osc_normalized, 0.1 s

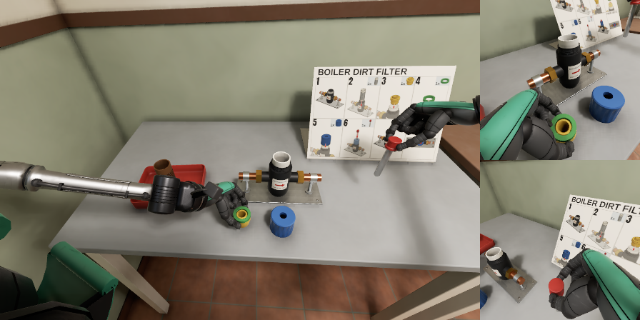R 626 -98 193, -39 46 -80, 77 64 0, 10, tips 15 29 124, 15 64 125, 7 45 62, -10 43 56, -22 42 51. L 381 193 33, 5 -51 -86, -99 -11 0, 26, tips 15 -16 124, 15 -71 125, 6 -44 72, -10 -40 64, -21 -39 58. Base. Head 27 38. Camera 114 40 503, 65 36 -67, 46 -89 -4

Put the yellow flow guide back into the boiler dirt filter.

[0.000, 0.000, 0.000, 0.000, 0.000, 0.000, 1.00, 0.000, 0.000, 0.000, 0.000, 0.000, 0.000, 0.000, 0.000, 0.000, 0.000, 0.000, 0.000, 0.000, 0.000, 0.000, 0.002, 0.001, 0.010, 0.000, 0.000, 0.000, 0.76, -0.001, -0.006, -0.002, -0.002, 0.008, 0.002, 0.000, -0.001, -0.010, 0.000, 0.000, -0.010, 0.000, -0.006, -0.010, 0.000, 0.000, 0.000, 0.000, 0.000]
